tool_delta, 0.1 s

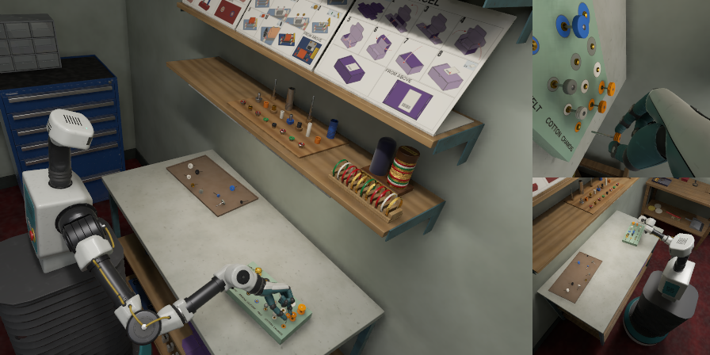R 210 1089 801, 54 64 -54, 71 0 71, 3, tips 15 34 124, 16 60 125, 7 43 70, -9 41 62, -21 39 56. Base. Camera 1189, 7 57 82, 99 -13 0

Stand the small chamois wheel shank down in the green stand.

R501502497500499500497t501504499i500496499m500500501r500500500l500500500 B500501501
